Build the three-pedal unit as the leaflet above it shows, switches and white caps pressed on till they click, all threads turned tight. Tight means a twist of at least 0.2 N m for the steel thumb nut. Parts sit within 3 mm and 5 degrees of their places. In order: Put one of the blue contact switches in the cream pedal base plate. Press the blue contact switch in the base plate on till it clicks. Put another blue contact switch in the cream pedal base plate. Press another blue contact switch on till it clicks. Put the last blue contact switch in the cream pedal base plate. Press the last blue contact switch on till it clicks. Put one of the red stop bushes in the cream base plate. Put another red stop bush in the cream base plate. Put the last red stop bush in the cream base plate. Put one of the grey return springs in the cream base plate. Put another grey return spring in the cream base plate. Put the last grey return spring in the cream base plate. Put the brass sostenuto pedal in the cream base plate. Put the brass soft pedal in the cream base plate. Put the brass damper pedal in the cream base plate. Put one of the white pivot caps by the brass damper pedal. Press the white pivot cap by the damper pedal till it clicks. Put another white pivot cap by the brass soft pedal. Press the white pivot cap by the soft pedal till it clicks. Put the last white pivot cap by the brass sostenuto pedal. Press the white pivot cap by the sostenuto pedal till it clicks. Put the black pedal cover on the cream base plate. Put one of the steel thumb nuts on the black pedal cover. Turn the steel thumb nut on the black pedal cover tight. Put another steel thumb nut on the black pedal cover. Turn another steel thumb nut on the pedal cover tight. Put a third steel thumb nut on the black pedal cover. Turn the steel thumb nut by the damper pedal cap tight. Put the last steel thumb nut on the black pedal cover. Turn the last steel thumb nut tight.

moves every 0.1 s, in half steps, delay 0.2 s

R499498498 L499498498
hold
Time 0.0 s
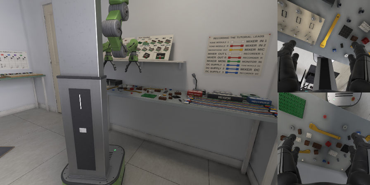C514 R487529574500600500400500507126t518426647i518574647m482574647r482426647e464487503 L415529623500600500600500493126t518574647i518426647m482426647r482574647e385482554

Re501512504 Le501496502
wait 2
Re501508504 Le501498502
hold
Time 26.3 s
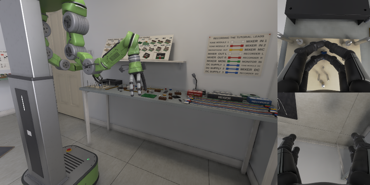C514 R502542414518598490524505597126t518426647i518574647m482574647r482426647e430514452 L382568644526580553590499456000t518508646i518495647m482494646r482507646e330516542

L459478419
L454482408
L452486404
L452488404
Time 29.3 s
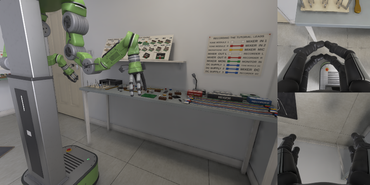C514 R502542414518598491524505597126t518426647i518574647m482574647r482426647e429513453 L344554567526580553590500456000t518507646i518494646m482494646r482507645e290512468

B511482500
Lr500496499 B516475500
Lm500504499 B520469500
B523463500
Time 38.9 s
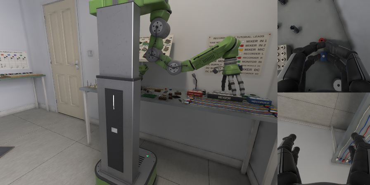C514 R634542428518598490523505597126t518426647i518574647m482574647r482426647e561513467 L491575652459581541570500571000t518508644i518497642m482487646r482513646e473518564

L502472496515500514500i500494502r500496499
L501480497510500510500t500494497i500508496m500514494r500485494
L499490498506500505500t500484493i500522488m500526487r500473487
L497496499t500478488i500530480m500536478r500463478
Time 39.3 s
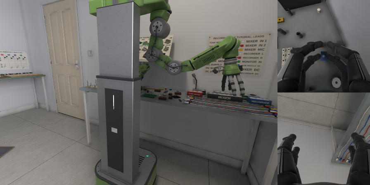C514 R634542428518598490523505597126t518426647i518574647m482574647r482426647e561513467 L492568652452574548570500571007t518513645i518491645m482486646r482515646e474518561

Lt500485491i500521486m500532481r500468481
Lt500492495i500512493m500524488r500476488
Lt500500499i500502499m500515494r500486494
L499498498501500502500t500507503i500492504m500505499r500496499
L499496498503500505500t500507502i500491504m500503499r500497499
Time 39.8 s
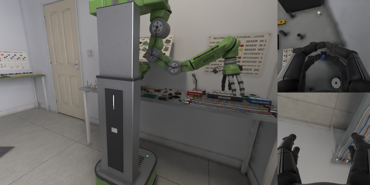C514 R634542428518598490523505597126t518426647i518574647m482574647r482426647e561513467 L492567652451572549570500571000t518508643i518498641m482487645r482513646e475518561

L499484496510500510500t500505502
L501468494517500518500t500492497i500510495m500517492r500482492
L504454495522500521500t500480490i500526484m500531482r500469482
L503444493522500521500t500475486i500533477m500539475r500461475
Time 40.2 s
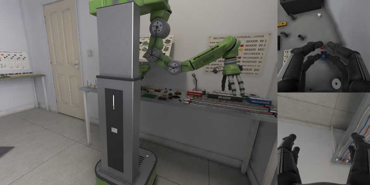C514 R634542428518598490523505597126t518426647i518574647m482574647r482426647e561513467 L492566652448568551570500571009t518515645i518490645m482486646r482514646e475518560

L501448494518500519500t500483490i500523484m500535478r500465478
L501466497512500514500t500491495i500514492m500527486r500473486
L499482498508500509500t500498498i500505498m500518492r500482492
Lt500504501i500495502m500509497r500491497
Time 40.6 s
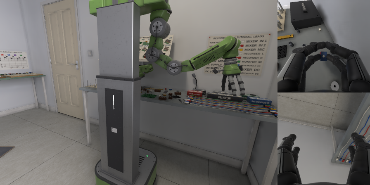C514 R634542428518598490523505597126t518426647i518574647m482574647r482426647e561513467 L493555651439552560570500571000t518508642i518498641m482487645r482513645e477518557

Lt500508503i500489505m500503500r500497500
Li500490504r500497499
Lt500499500i500501500m500510496r500490496
Lt500485493i500520489m500526487r500474487
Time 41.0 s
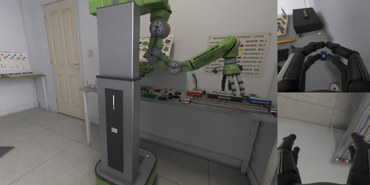C514 R634542428518598490523505597126t518426647i518574647m482574647r482426647e561513467 L493553651437547562571500571002t518512644i518494643m482486646r482514646e478518557

Lt500474486i500534477m500539475r500462475
Li500528481m500539475r500461475
Lt500487493i500518489m500531482r500469482
Lt500494497i500509496m500523489r500477489 B500501500
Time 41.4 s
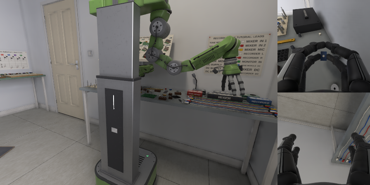C514 R634542428518598490523505597126t518426647i518574647m482574647r482426647e561513467 L493553651437547562571500571000t518508642i518498640m482487646r482513646e478518557

Lt500501500i500499500m500514494r500486494 B499502500
Lt500508503i500490504m500504499r500496499 B498504500
Lt500508503i500489504m500503499r500497499 B497505500
Lt500505502i500492504 B497506500
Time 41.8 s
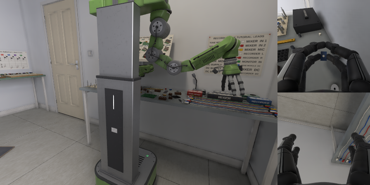C514 R634542428518598490523505597126t518426647i518574647m482574647r482426647e560513467 L493553651437547562571500571000t518509643i518498641m482487646r482513646e478518557

L497498499t500490496i500513494m500520491r500480491 B497507500
Lt500477488i500530482m500534480r500466480 B496508500
Lt500475486i500533477m500539474r500461474 B496509500
Lt500485492i500521486m500535479r500465479 B496510500
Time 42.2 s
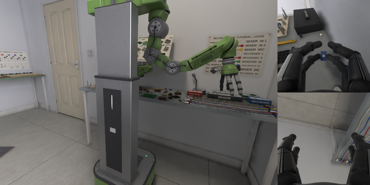C514 R631542428518598491523505597126t518426647i518574647m482574647r482426647e558513467 L490553651437547562570500571007t518514644i518491644m482486646r482514646e475518557

Lt500492496i500512493m500526486r500474486 B495510500
Lt500498499i500503499m500517492r500483493 B495509500
Lt500505501i500494503m500508497r500492497 B496509500
Lt500509503i500489505m500503499r500497499 B496508500
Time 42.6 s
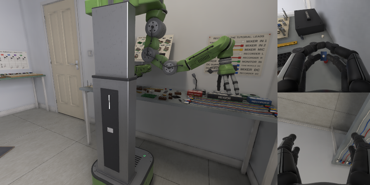C514 R626542429518598490523505597126t518426647i518574647m482574647r482426647e553513467 L486553651437547562571500571000t518508642i518498640m482487646r482513645e470518557

Lr500497499 B496507500
Lt500493497i500510495m500520491r500480491 B497507500
Lt500478489i500529482m500534480r500466480 B498506500
Lt500474486i500533477m500539475r500461475 B498504500
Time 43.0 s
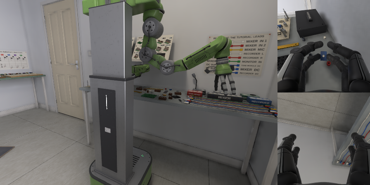C514 R622542428518598490523505597126t518426647i518574647m482574647r482426647e549513467 L482553651437547562570500571011t518516645i518489645m482486646r482514646e467518557

Lt500485492i500521486m500535479r500465479 B498503500
Lt500492496i500512493m500527486r500474486
Lt500499499i500503499m500518492r500483492
Lt500506502i500493503m500508497r500492497 B500501500
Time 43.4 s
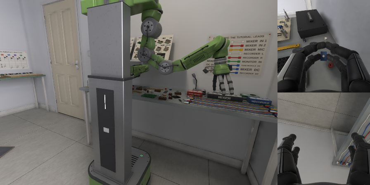C514 R620542429518598490523505597126t518426647i518574647m482574647r482426647e547513467 L479553651437547562571500571000t518508642i518498640m482487645r482513645e464518557

Lt500509503i500489505m500503499r500497499 B499503500
Lt500506502i500491503m500505498r500495498 B498505500
Lt500491496i500511494m500521490r500479490 B497506500
Lt500477488i500529481m500535479r500465479 B496507500
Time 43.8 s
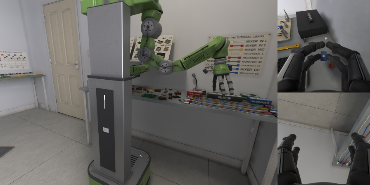C514 R620542428518598491523505597126t518426647i518574647m482574647r482426647e546513467 L479553651437547562571500571004t518514644i518493643m482486646r482514646e464518557

Lt500476487i500532479m500539475r500461475 B496508500
Lt500483490i500523484m500537476r500463476 B496508500
Lt500490495i500514492m500530484r500470484 B496509500
Lt500496498i500506497m500521490r500479490 B496509500
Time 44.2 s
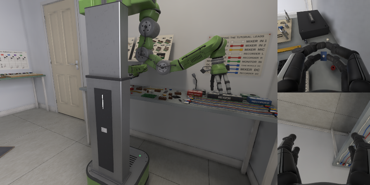C514 R616542428518598490523505597126t518426647i518574647m482574647r482426647e543513467 L475553651437547562570500571000t518508641i518498639m482487645r482513645e460518557

Lt500503501i500496502m500512495r500488495 B496509500
Lt500509503i500488505m500503499r500497499 B496509500
Li500489505 B496509500
Lt500498500i500502500m500513495r500487495 B496508500
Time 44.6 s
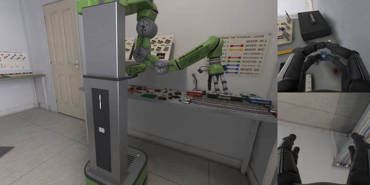C514 R612542429518598490523505597126t518426647i518574647m482574647r482426647e539513467 L471553651437547562571500571000t518510642i518497640m482487646r482513645e456518557

Lt500483492i500522487m500529485r500471485 B496507500
Lt500474486i500534477m500539475r500461475 B497506500
Lt500481490i500525483m500538476r500462476 B498505500
Lt500489495i500515492m500530484r500470484 B498504500
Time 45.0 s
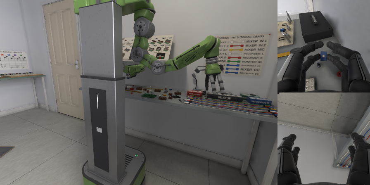C514 R608542428518598490523505597126t518426647i518574647m482574647r482426647e535513467 L467553651437547562571500571000t518510642i518496641m482487646r482513645e452518557

Lt500496498i500506497m500521490r500479490
Lt500503501i500497502m500512496r500488496
Lt500509503i500489505m500503499r500497499 B500501500
Lr500497499 B499503500
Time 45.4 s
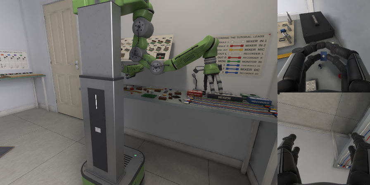C514 R606542428518598490523505597126t518426647i518574647m482574647r482426647e533513467 L465553651437547562571500571000t518508642i518498640m482487646r482513645e450518557

Lt500498499i500502499m500514494r500487494 B498504500
Lt500483492i500522487m500529484r500471484 B497505500
Lt500474486i500534477m500539474r500461474 B497506500
Lt500482490i500525483m500538476r500462476 B497507500
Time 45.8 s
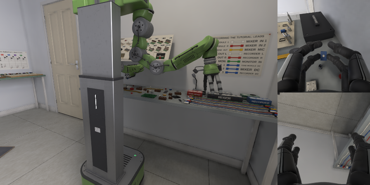C514 R605542429518598490523505597126t518426647i518574647m482574647r482426647e532513467 L465553651437547562571500571010t518515644i518489644m482486646r482514646e449518557

Lt500490495i500515491m500530484r500470484 B496508500
Lt500496498i500506497m500521490r500479490 B496509500
Lt500503501i500497502m500512496r500488496 B496510500
Lt500509503i500489505m500503499r500497499 B495510500
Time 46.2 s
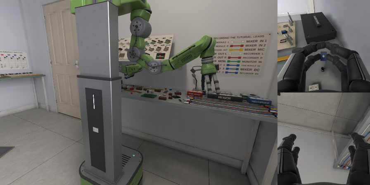C514 R602542428518598490523505597126t518426647i518574647m482574647r482426647e529513467 L461553651437547562570500571000t518508642i518498640m482487645r482513645e446518557

Lr500497499 B495509500
Lt500498499i500502499m500514494r500487494 B496508500
Lt500483493i500522488m500529485r500471485 B496508500
Lt500474486i500534477m500539474r500461475 B496508500
